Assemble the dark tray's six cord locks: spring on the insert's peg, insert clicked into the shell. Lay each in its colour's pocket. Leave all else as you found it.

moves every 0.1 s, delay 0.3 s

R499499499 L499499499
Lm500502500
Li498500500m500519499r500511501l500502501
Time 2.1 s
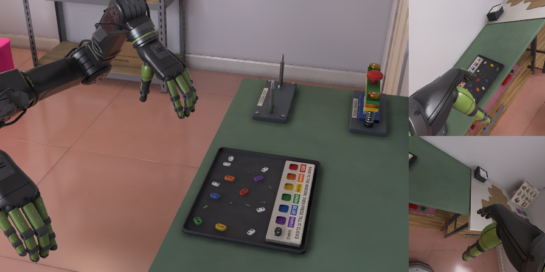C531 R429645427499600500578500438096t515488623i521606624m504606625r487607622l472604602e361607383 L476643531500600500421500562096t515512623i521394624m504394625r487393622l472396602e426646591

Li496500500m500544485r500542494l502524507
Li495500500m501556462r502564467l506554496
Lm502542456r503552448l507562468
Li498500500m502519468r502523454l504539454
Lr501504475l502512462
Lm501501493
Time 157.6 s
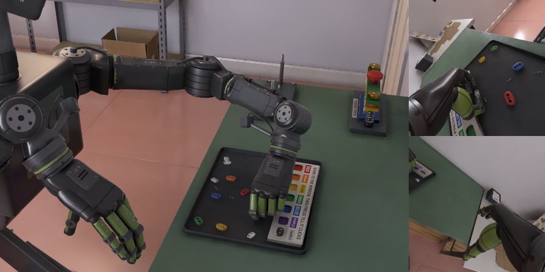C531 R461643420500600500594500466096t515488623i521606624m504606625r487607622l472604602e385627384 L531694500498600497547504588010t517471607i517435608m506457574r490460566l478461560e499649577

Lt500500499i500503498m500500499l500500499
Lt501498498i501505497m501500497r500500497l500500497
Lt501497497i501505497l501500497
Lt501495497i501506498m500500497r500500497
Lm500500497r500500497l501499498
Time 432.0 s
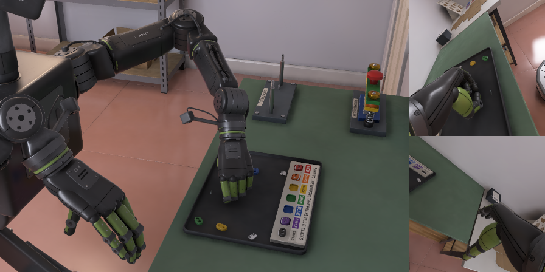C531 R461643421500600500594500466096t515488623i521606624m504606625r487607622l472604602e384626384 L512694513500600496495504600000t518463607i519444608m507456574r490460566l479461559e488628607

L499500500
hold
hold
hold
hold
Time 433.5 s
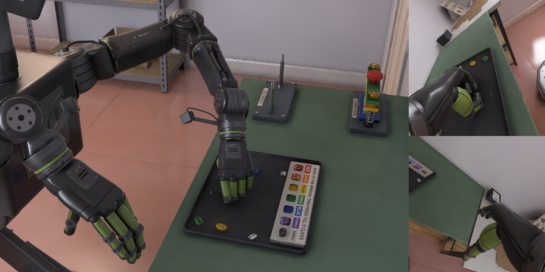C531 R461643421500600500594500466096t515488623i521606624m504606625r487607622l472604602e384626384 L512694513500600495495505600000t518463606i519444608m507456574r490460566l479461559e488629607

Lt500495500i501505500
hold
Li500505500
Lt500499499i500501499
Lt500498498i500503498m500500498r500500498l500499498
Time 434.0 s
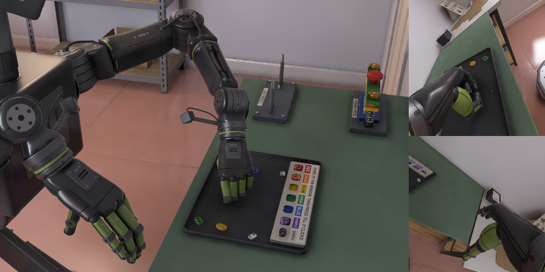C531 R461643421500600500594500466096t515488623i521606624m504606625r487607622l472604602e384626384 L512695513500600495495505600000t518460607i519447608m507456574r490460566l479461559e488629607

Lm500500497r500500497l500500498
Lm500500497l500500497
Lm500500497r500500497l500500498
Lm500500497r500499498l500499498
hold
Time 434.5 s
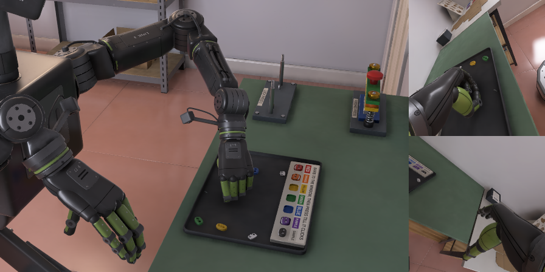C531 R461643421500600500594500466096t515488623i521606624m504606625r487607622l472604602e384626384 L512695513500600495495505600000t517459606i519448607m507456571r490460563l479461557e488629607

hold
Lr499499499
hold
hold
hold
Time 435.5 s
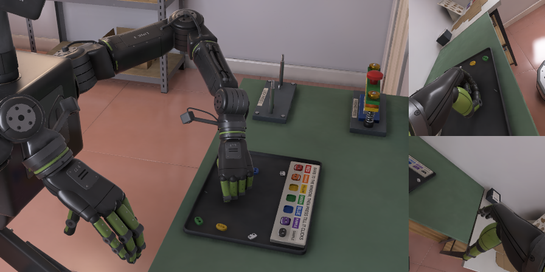C531 R461643421500600500594500466096t515488623i521606624m504606625r487607622l472604602e384626384 L512695513500600495495505600000t517459606i519448607m507456569r490459561l479460555e488629607

hold
hold
hold
hold
hold
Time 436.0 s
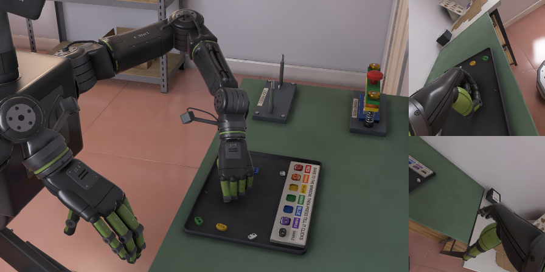C531 R461643421500600500594500466096t515488623i521606624m504606625r487607622l472604602e384626384 L512695513500600495495505600000t517459606i519447607m507456569r490459561l479460555e488629607

hold
hold
hold
hold
hold
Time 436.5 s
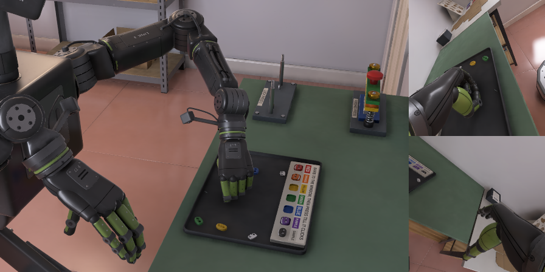C531 R461643421500600500594500466096t515488623i521606624m504606625r487607622l472604602e384626384 L512695513500600495495505600000t517459606i519447607m507456569r490459561l479460555e488629607

hold
Lt500499499
hold
hold
hold
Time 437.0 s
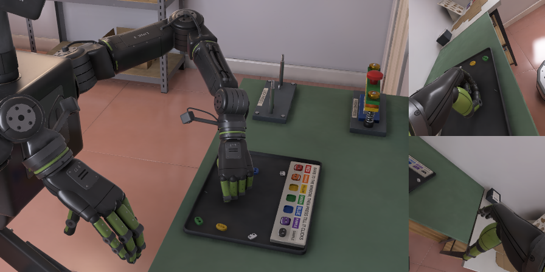C531 R461643421500600500594500466096t515488623i521606624m504606625r487607622l472604602e384626384 L512695513500600495495505600000t517459606i519447607m507456569r490459561l479460555e488629607

hold
hold
hold
hold
hold
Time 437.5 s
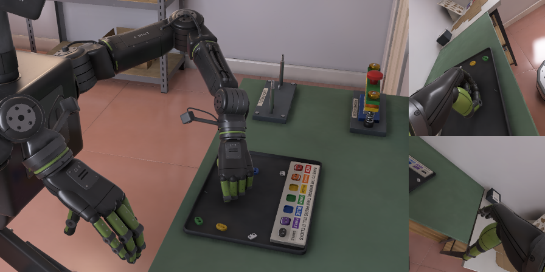C531 R461643421500600500594500466096t515488623i521606624m504606625r487607622l472604602e384626384 L512695513500600495495505600000t517459606i519448607m507456569r490459561l479460555e488629607

L499497501t500498499
L500495501
L500492500
L500490500e499494500
L504490501501500500500t500499500i500501500m500500501r500501501l500500501e500493498
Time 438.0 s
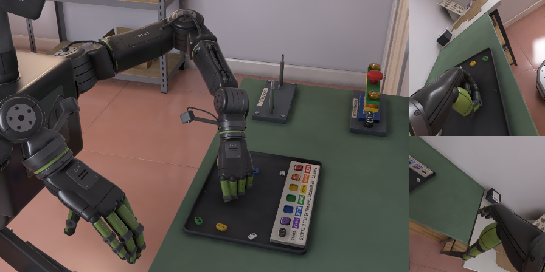C531 R461643421500600500594500466096t515488623i521606624m504606625r487607622l472604602e384626384 L512694513500600495495505600000t517459606i519448607m507456569r490459561l479460555e487629608

L509492502502500500500t501502500i500497500m500501503r500501503l501501502
L507496502t500504501i499496501m500501504r500502504l500501504
Lt500503500l501501503
Lm499500502r500500502l500500502
Li500499500m499499502r500499502
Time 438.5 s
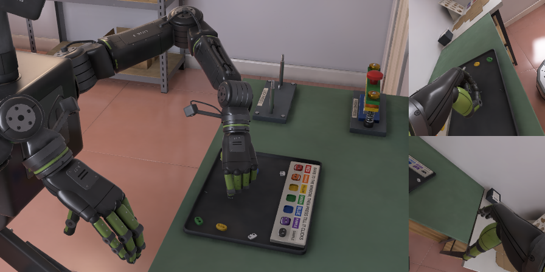C531 R461643421500600500594500466096t515488623i521606624m504606625r487607622l472604602e384626384 L515690514500600497495503600000t518461606i519445608m507457571r490460563l479461557e488626607

hold
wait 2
L497504497499512500500
L494509494498521500500
L495509496499516500500
L498505499
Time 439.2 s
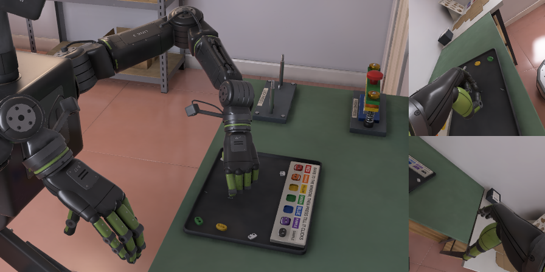C531 R461643421500600500594500466096t515488623i521606624m504606625r487607622l472604602e384626384 L514691513500600496502504600000t517463606i519443608m506456574r490460566l478461559e488628606

L499503500
L499502501
hold
L500500501
hold
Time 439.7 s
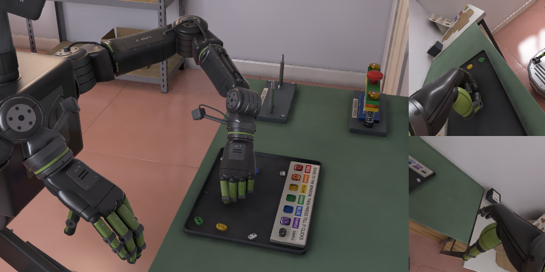C531 R461643421500600500594500466096t515488623i521606624m504606625r487607622l472604602e384626384 L513694512499600495516505599000t517463606i519443608m506456574r490460566l478461559e490632604

hold
L499499500
hold
hold
hold
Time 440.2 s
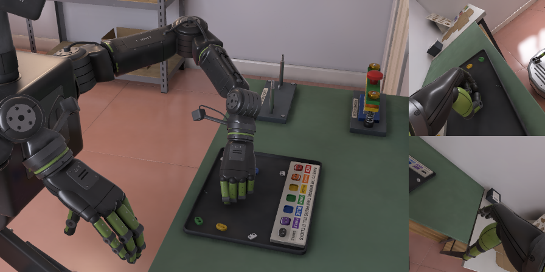C531 R461643421500600500594500466096t515488623i521606624m504606625r487607622l472604602e384626384 L513694512499600495516505599000t517463606i519443608m506456574r490460566l478461559e490632604

hold
hold
hold
hold
hold
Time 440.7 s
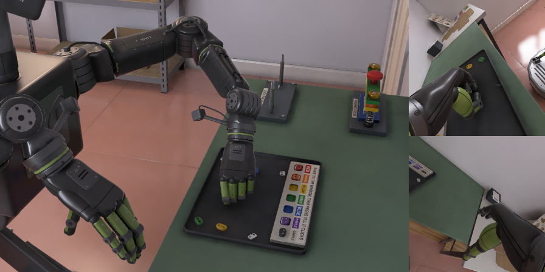C531 R461643421500600500594500466096t515488623i521606624m504606625r487607622l472604602e384626384 L513694512499600495516505599000t517463606i519443608m506456574r490460566l478461559e490632604

hold
hold
hold
hold
hold
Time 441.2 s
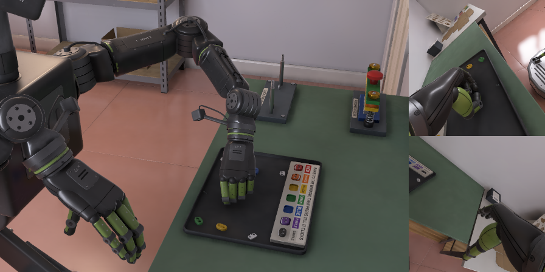C531 R461643421500600500594500466096t515488623i521606624m504606625r487607622l472604602e384626384 L513694512499600495516505599000t517463606i519443608m506456574r490460566l478461559e490632604

hold
hold
hold
hold
hold
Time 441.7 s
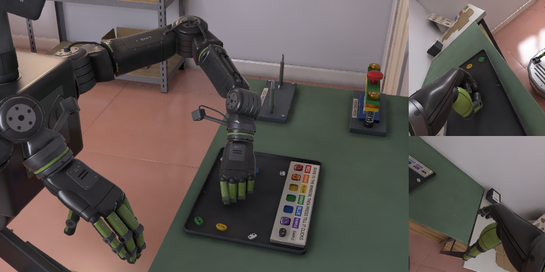C531 R461643421500600500594500466096t515488623i521606624m504606625r487607622l472604602e384626384 L513694512499600495516505599000t517463606i519443608m506456574r490460566l478461559e490632604

hold
Lt500496501i500505500
hold
Lt500496500i500505499
Lt500500499i500502499
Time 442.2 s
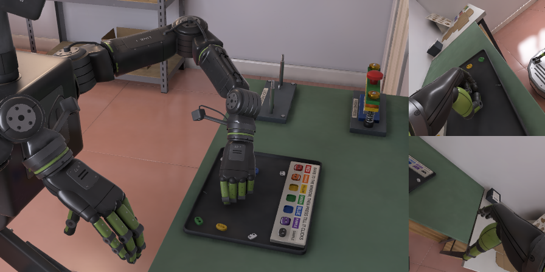C531 R461643421500600500594500466096t515488623i521606624m504606625r487607622l472604602e384626384 L513694512499600495516505599000t517462606i519444608m506456574r490460566l478461559e490632604

Lt501498498i501503498m500500498r500500498l501500499
Lm500500497r500500497l501500497
Lm500500497
Lt500498499m500500497r500500497
Ll500499498
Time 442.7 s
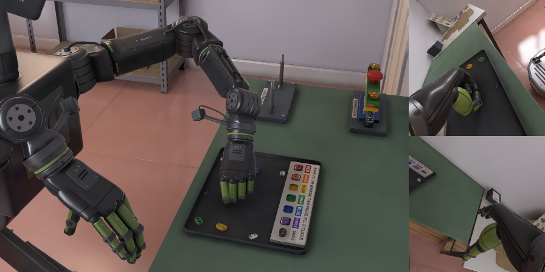C531 R461643421500600500594500466096t515488623i521606624m504606625r487607622l472604602e384626384 L513694512499600495516505599000t518460606i519447608m506456572r490460564l479461558e490632604

Lm500500498r500499498
L500498501r500499498
L500496501
L499492500
L499489500
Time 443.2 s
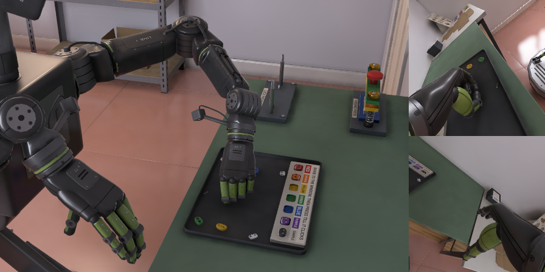C531 R461643421500600500594500466096t515488623i521606624m504606625r487607622l472604602e384626384 L513694512499600495516505599000t518460606i519447608m506456569r490459561l479460555e490632604

L499491500
hold
hold
hold
L509495509e498497503
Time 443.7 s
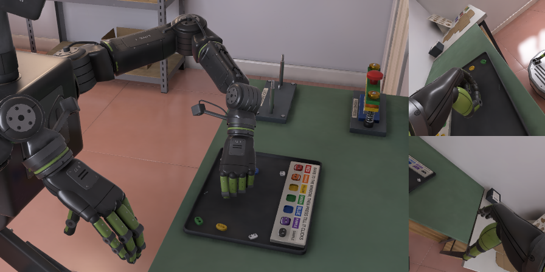C531 R461643421500600500594500466096t515488623i521606624m504606625r487607622l472604602e384626384 L513691512499600495516505599000t518460606i519447608m506456569r490459561l479460555e490631604

L519491519e496497506
L529489529
L536491535
L540497538
L538505537
L532509531501500500500e503506496
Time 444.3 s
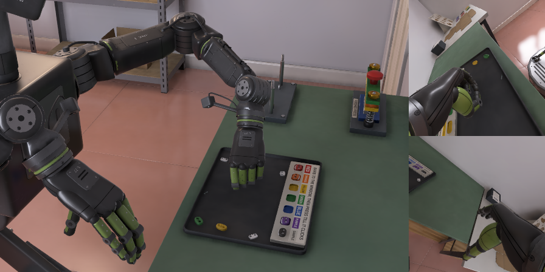C531 R461643421500600500594500466096t515488623i521606624m504606625r487607622l472604602e384626384 L523688521499600495516505599000t518460606i519447608m506456569r490459561l479460555e488631607

L523509522e504502494
L512505511
hold
hold
hold
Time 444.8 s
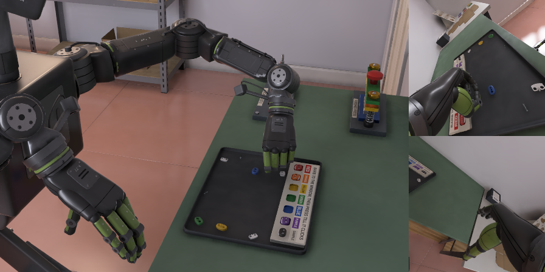C531 R461643421500600500594500466096t515488623i521606624m504606625r487607622l472604602e384626384 L540691536499600495516505599000t518460606i519447608m506456569r490459561l479460555e489634606

L499499501
hold
L499501500
L499504499499501500500
L499505499
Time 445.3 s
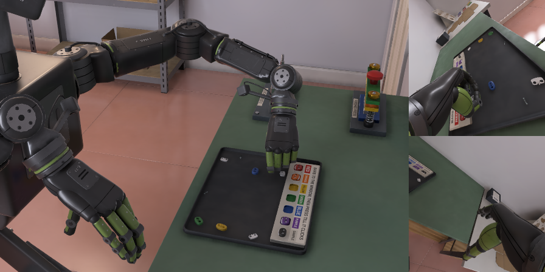C531 R461643421500600500594500466096t515488623i521606624m504606625r487607622l472604602e384626384 L540691537499600495516505599000t518460606i519447608m506456569r490459561l479460555e489634606

L499504500500500500500
L500503501
L499502501
L499501500
hold
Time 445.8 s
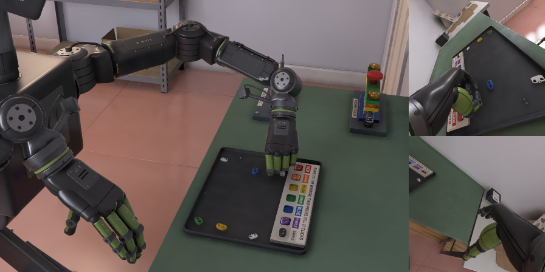C531 R461643421500600500594500466096t515488623i521606624m504606625r487607622l472604602e384626384 L540693537499600495517505598000t518460606i519447608m506456569r490459561l479460555e489636606

hold
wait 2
Lt500499500i500501500
Lt499500500i500501500
Lt500502500i500498500
Lt500503500i500497500
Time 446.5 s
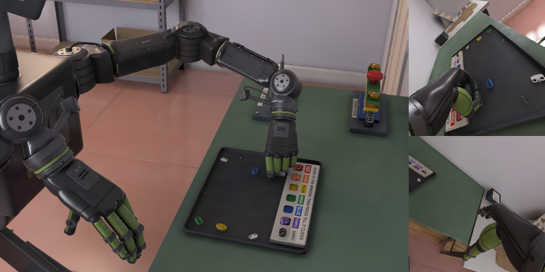C531 R461643421500600500594500466096t515488623i521606624m504606625r487607622l472604602e384626384 L540694537499600495517505598000t518460606i519447608m506456569r490459561l479460555e489636606

hold
Li499497500m500500503r500500502l500500502
Lm500500504r500501503l500501503
Lm500500502r500501504
Lm500500502l501501502
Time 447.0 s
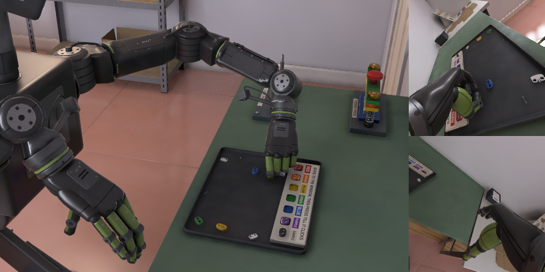C531 R461643421500600500594500466096t515488623i521606624m504606625r487607622l472604602e384626384 L540694537499600495517505598000t517462606i519444608m506456569r490459561l479460555e489636606

Lm500500502r500500502
Ll500500501
Lm500500502r500500501l500500501
hold
Lt500496500i501505500
hold
Lt500496500i500505500
Lt500499500i500501499
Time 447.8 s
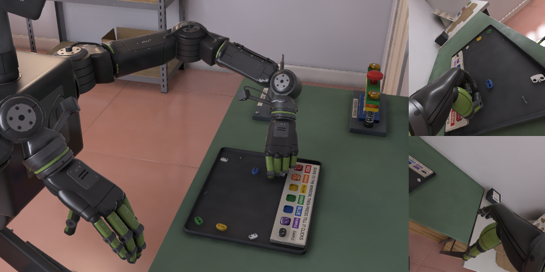C531 R461643421500600500594500466096t515488623i521606624m504606625r487607622l472604602e384626384 L540694537499600495517505598000t517463606i518442608m506457574r490460566l479461559e489636606

Lt500499499i500503498m500500499r500500499l500500499
Lm500500497r500500497l500499498
Lt501498498l501500497
Lm500500497r500500497l501500497
Lm500500497r500499498l500499498
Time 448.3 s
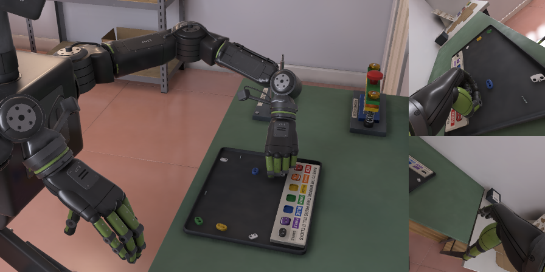C531 R461643421500600500594500466096t515488623i521606624m504606625r487607622l472604602e384626384 L540694537499600495517505598000t517460607i519446608m506457574r490460565l478461559e489636606

Lr500499498
L499497500
L499494500
L499490500
L509490500501499502500
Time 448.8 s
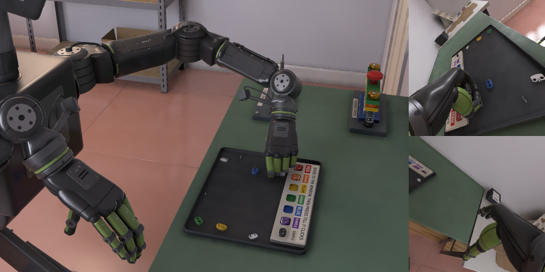C531 R461643421500600500594500466096t515488623i521606624m504606625r487607622l472604602e384626384 L540694537499600495517505598000t518461606i519447608m506457569r490459561l478460556e489636606

L525494500502499506500
L529498499502499508500
L517500499
L504499500
hold
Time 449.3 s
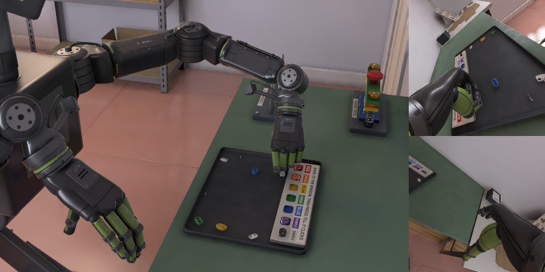C531 R461643421500600500594500466096t515488623i521606624m504606625r487607622l472604602e384626384 L547691537493600497515505599000t518461606i519447608m506457569r490459561l478460555e494636595

hold
hold
hold
hold
hold
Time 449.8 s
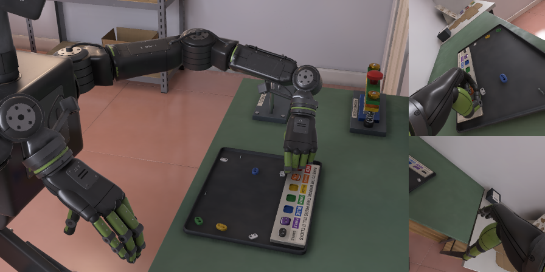C531 R461643421500600500594500466096t515488623i521606624m504606625r487607622l472604602e384626384 L549691536491600497515504599000t518461606i519447608m506457569r490459561l478460555e495637594

hold
L492500501500495500500
L484501501500491500500
L480501501500489500500e486493528
L481501501500490500500e488494523
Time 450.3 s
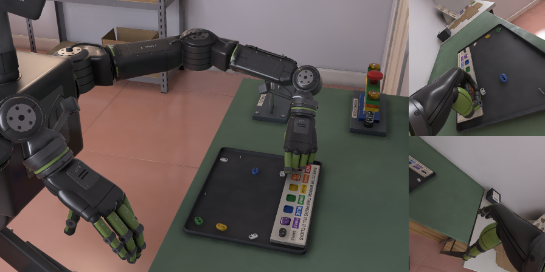C531 R461643421500600500594500466096t515488623i521606624m504606625r487607622l472604602e384626384 L548691536491600497512504599000t518461606i519447608m506457569r490459561l478460555e494636596

L488502500499494500500e492498514
L496503500
L500504500
L500503500
L499502500
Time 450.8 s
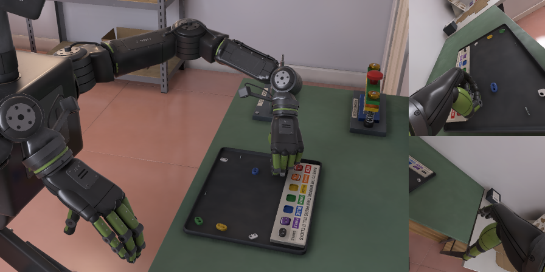C531 R461643421500600500594500466096t515488623i521606624m504606625r487607622l472604602e384626384 L541693536491600496499504600000t518461606i519447608m506457569r490459561l478460555e489635606

L499501501
L500501501
L501500500
L501499500
L501499500
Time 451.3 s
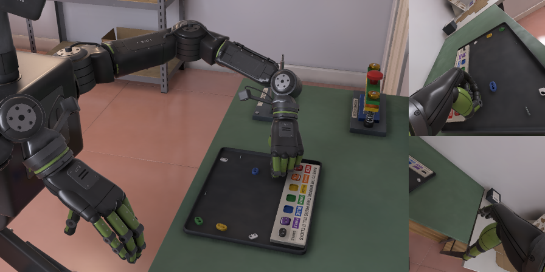C531 R461643421500600500594500466096t515488623i521606624m504606625r487607622l472604602e384626384 L542694537491599495499504600000t518461606i519447608m506457569r490459561l478460555e489635605

hold
hold
hold
hold
L500499500501499500500t499497499m500499499l501500499
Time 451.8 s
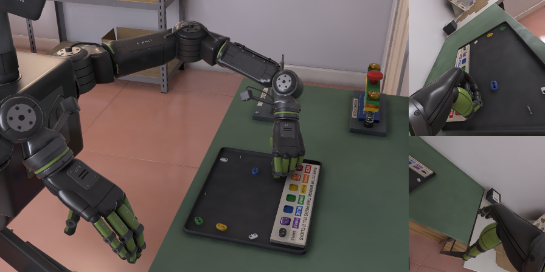C531 R461643421500600500594500466096t515488623i521606624m504606625r487607622l472604602e384626384 L542694536491599495499504600000t518461606i519447608m506457569r490459561l478460555e490636605

hold
L501499500500500500500
hold
hold
L500499500
L501499500
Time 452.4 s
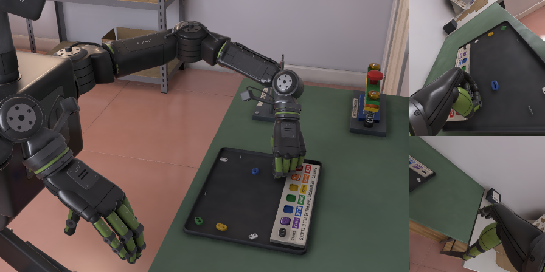C531 R461643421500600500594500466096t515488623i521606624m504606625r487607622l472604602e384626384 L543694536491599496498504600000t517460606i519447608m506456568r490459561l479460555e490636604

L501499500
L501499501
hold
hold
hold
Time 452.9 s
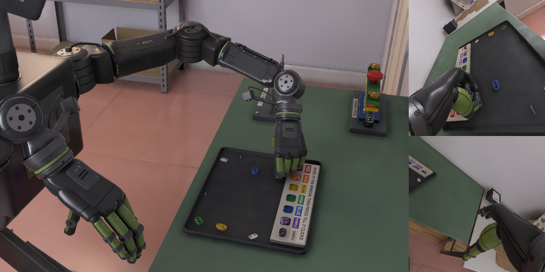C531 R461643421500600500594500466096t515488623i521606624m504606625r487607622l472604602e384626384 L543694536491599496498504600000t516460606i519447608m506456568r490459561l479460555e490636604

hold
L498499500500495500500
L497499499500491500500
L497499500500493500500
L498498500
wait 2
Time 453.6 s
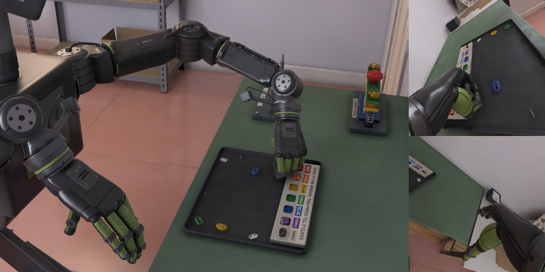C531 R461643421500600500594500466096t515488623i521606624m504606625r487607622l472604602e384626384 L543694536491599495490504599000t516460606i519447608m506456568r490459561l479460555e489635606

L500499500
hold
L500499500
hold
hold
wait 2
